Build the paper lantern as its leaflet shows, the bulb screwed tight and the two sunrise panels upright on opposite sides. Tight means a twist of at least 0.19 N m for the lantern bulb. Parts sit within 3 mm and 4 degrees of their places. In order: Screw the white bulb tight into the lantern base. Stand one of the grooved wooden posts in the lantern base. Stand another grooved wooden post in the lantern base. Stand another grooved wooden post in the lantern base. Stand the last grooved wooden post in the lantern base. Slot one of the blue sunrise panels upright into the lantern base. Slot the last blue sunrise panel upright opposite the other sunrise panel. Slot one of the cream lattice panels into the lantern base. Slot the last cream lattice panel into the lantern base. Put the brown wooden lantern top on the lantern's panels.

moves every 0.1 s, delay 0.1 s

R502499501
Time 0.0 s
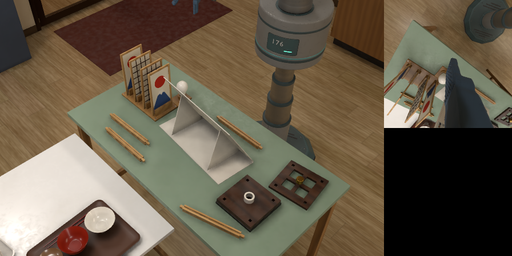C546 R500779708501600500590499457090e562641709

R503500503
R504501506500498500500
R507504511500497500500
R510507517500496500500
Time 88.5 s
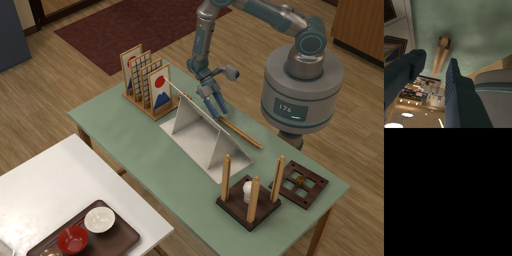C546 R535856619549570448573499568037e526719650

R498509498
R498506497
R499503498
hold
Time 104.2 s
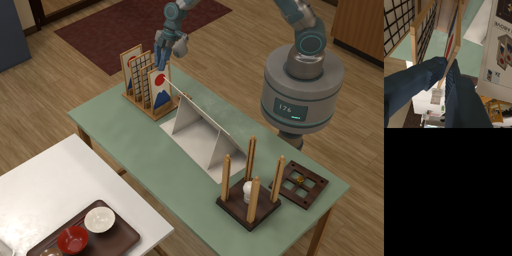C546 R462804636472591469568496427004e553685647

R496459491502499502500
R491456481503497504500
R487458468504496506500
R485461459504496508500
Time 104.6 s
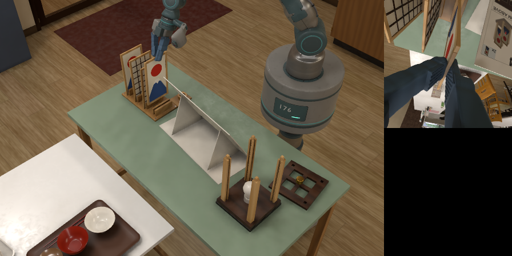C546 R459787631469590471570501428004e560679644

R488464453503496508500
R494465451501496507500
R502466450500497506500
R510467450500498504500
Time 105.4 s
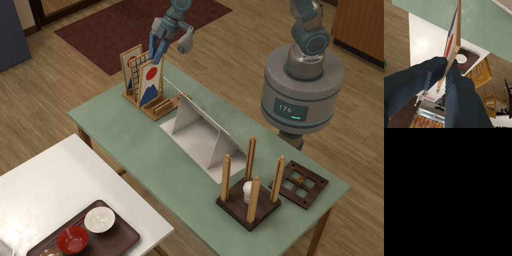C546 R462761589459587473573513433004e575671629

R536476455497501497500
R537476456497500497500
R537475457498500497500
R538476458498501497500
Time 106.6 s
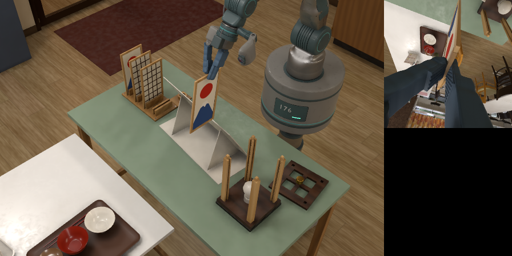C546 R513736535465588469570503429004e601664623

R550492468499500496500
R547494470500500496500
R540499475500501496500
R531504480
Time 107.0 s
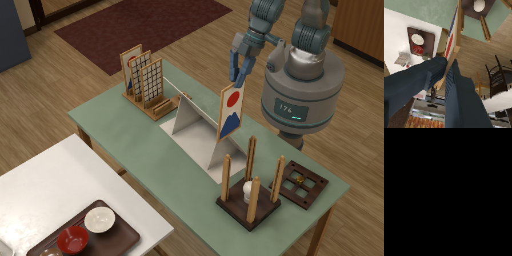C546 R533733522469590470569500428004e605663621

R519508488500500498500
R510508495
R504505500
hold
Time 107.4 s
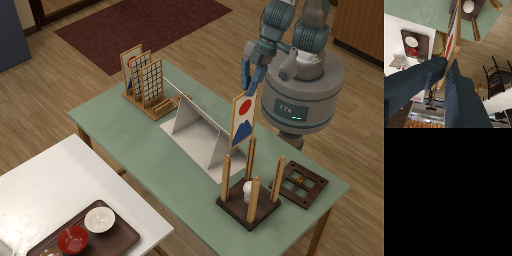C546 R540737517471591470569499428004e606664618

hold
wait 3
R500499501
R500499502
hold
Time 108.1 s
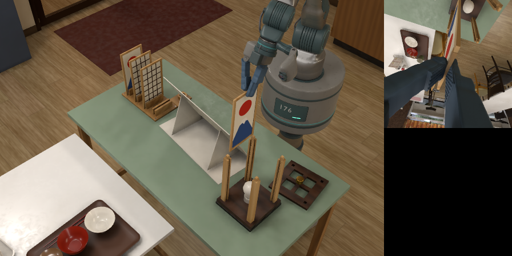C546 R540737517471591470569499428004e606664618

hold
hold
R500500500
R500502499
R501504499
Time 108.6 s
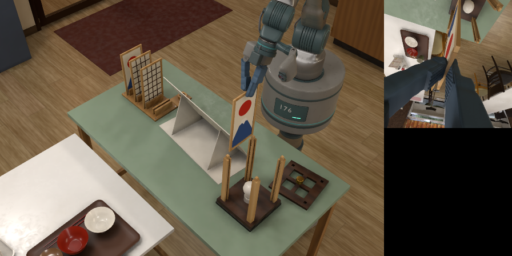C546 R540737517471591470569499428004e606664618

R501504500
R501504500
R501504501
R501505501
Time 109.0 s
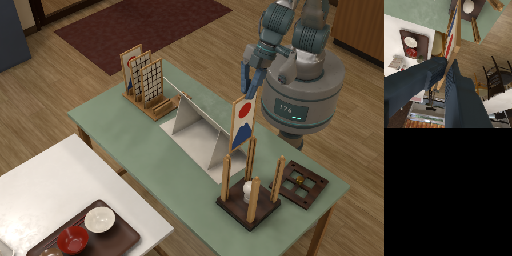C546 R540739516471591470569499428004e605664618

R501505501
R500504501
R500503501
R501504501
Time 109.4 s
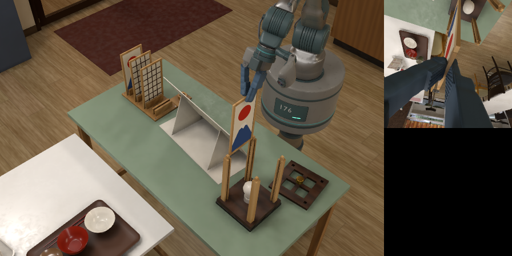C546 R540742516471591470569499428004e605664617

R501504501
R501504501
R501503502
hold
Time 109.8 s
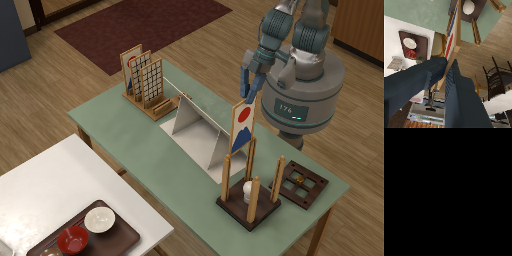C546 R540744516471591470569499428004e605664617

R501499501
hold
hold
R500505501
R500513501
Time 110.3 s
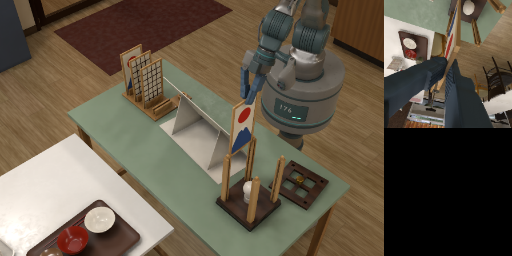C546 R540745516471591470569499428004e605664616

R500524501
R501532502
R501538502
R501540502
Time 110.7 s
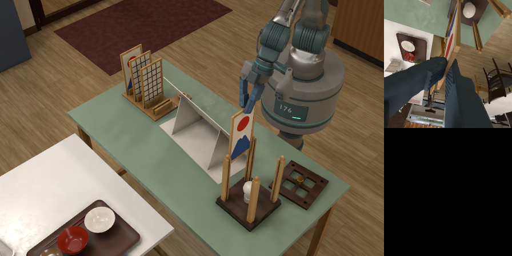C546 R540756516471591470569499428004e604665614

R500541501
R501541501
R501542501
R501542502
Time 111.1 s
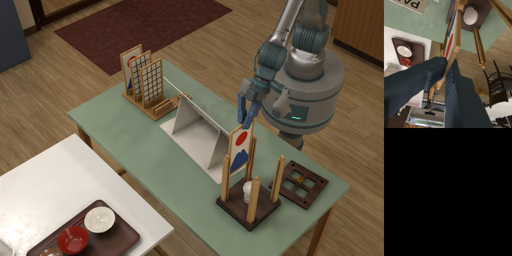C546 R540777516471591470569499428004e599668607

R500541502
R500540502
R501536502
R501530501
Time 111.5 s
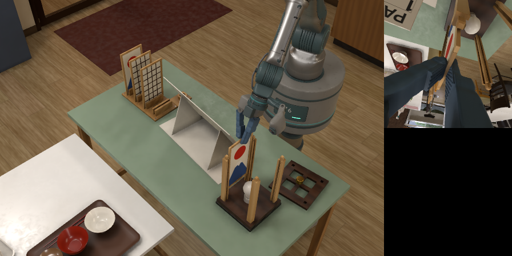C546 R540795517471591470569498428004e594672598

R501521501
R501514501
R501510502
R501507502
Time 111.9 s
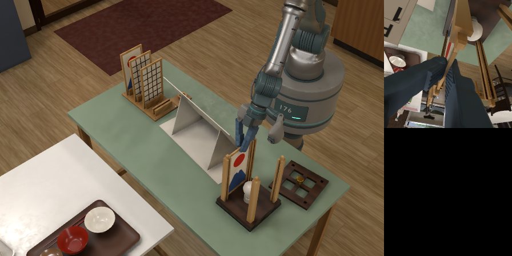C546 R540802517471591470569498428004e592674595

R500503501
hold
hold
R501500501500500500516
hold
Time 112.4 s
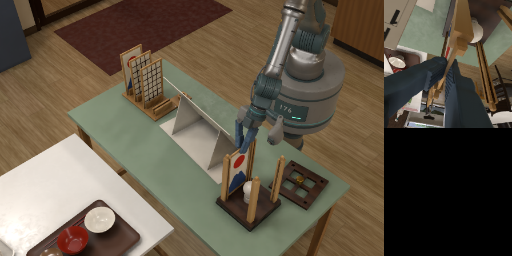C546 R540803517471591470569498428004e591675594

hold
hold
R501498500
R502498499
hold
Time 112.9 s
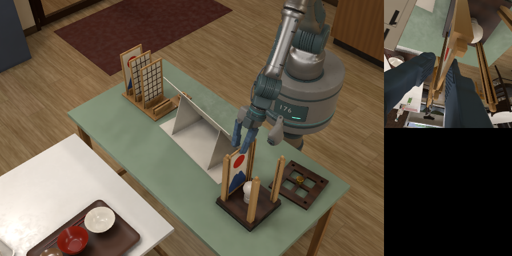C546 R540804517471591470569498428022e591675593

hold
R501499501
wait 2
R502492500
R503484499
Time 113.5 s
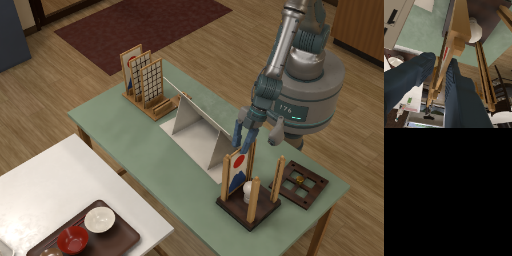C546 R541803516471591470569498428022e592675594

R503473499
R500465503
R489464515502501500500
R476470528504502500500
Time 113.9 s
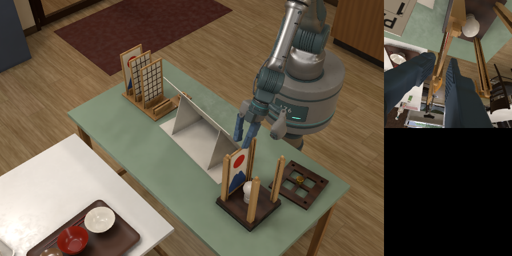C546 R541794516471591470569499428022e595672599

R466483539505502499500
R461493546505502499500
R459498550505502500500
R459499550505503500504
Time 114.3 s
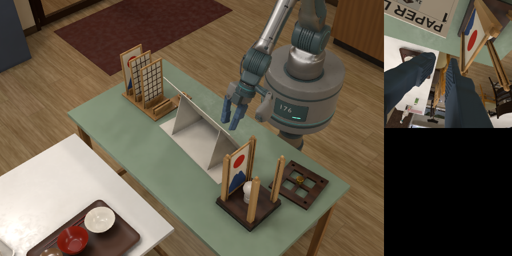C546 R528786531471593476567502426022e594669608

R459498550504503500500
R459497549503502500500
R460497550502502501500
R461498550502502501500
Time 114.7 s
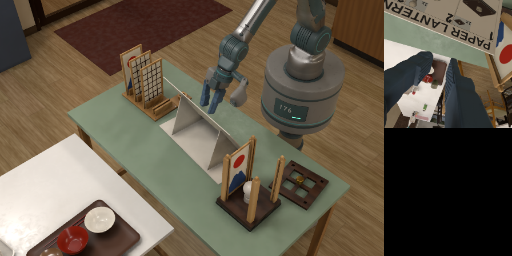C546 R511785552471594482565505424026e588668614

R461498550502502501500
R461498549502502501500
R461499550501502501500
R462500550
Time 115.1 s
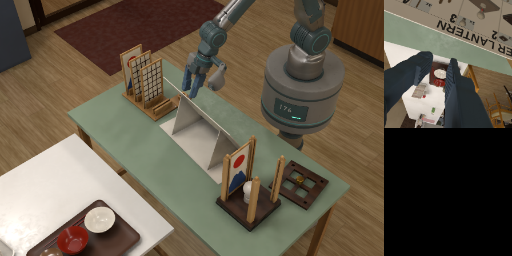C546 R494784573471594484563506423026e582669620

R463501551501502500500
R464501551
R464503551
R465503552500500501504
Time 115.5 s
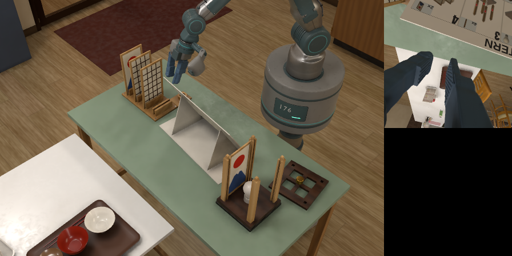C546 R477785594471594484562506422026e573672626

R466504552
R467505552499501500500
R467506552498500500500
R468506552498500500500
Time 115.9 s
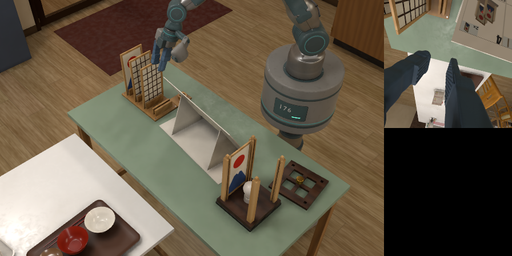C546 R460788619471594482562504421030e560679636

R469507553498499500500
R470507553497499500500
R470507553496499501500
R471506553496498502503
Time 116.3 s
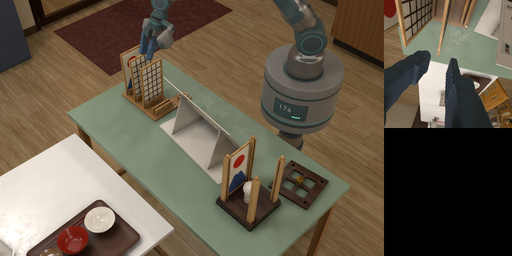C546 R448791638473594478563500422030e551686645

R474505552496497502500
R476504550496498503500
R480504543497498503495
R486505535497498503500
